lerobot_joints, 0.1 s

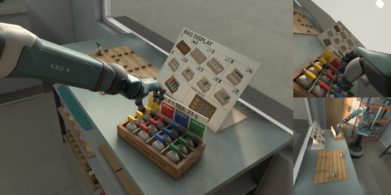R joints 45 10 114 5 0, 474 -398 170, 18 -18 -97, 68 -69 26, 43, tips 15 18 125, 21 76 125, 4 76 126. Torso joints 473. Base. Camera -158 -341 642, 82 -6 -57, -4 -100 5
{"j1.pos": 45.4, "j2.pos": 9.7, "j3.pos": 113.7, "j4.pos": 4.5, "j5.pos": 0.1, "grip.pos": 45, "thumb_x.pos": 14.8, "thumb_y.pos": 17.9, "thumb_z.pos": 124.5, "index_x.pos": 21.3, "index_y.pos": 76.2, "index_z.pos": 125.1, "middle_x.pos": 3.7, "middle_y.pos": 76.5, "middle_z.pos": 125.6, "t1.pos": 473.3, "forward.pos": 0.0, "left.pos": 0.0, "turn_left.pos": 0.0}

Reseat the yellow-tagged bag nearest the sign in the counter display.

{"j1.pos": 47.9, "j2.pos": 6.5, "j3.pos": 114.3, "j4.pos": 9.6, "j5.pos": -2.7, "grip.pos": 46, "thumb_x.pos": 14.9, "thumb_y.pos": 17.1, "thumb_z.pos": 124.5, "index_x.pos": 21.2, "index_y.pos": 76.6, "index_z.pos": 125.1, "middle_x.pos": 3.8, "middle_y.pos": 76.9, "middle_z.pos": 125.6, "t1.pos": 473.2, "forward.pos": 0.0, "left.pos": 0.0, "turn_left.pos": 0.0}
